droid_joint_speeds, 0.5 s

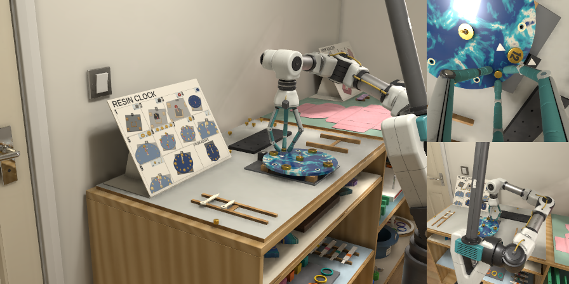R joints 127 17 -85 96 -73 98 -98, 503 63 890, 0 0 -100, 100 -2 0, 25, tips 0 -19 199, 16 9 200, -16 10 200. Torso joints 122. Base. Camera -316 1467 1418, 60 -74 -30, -78 -63 0

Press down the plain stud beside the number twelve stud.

[0.00, -0.01, 0.01, -0.11, -0.01, 0.04, -0.09, 0.86, 0.000, 0.000, 0.000, 0.000, 0.000, 0.000, 0.000, 0.000, 0.000, 0.000, 0.000, 0.000, 0.000]
